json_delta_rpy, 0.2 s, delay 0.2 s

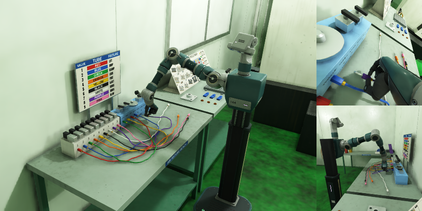R 142 -615 45, 15 -14 -98, -99 3 -15, 3, tips 17 32 108, 18 56 109, 7 44 63, -11 43 57, -22 42 52. Base. Camera 1697 375 979, -79 -46 -42, -52 85 4

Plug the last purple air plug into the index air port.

{"arm": {"position": {"x": -1.3, "y": -15.3, "z": 1.2}, "rotation": {"roll": -1.3, "pitch": 0.3, "yaw": -0.7}, "grip": 0.00}}
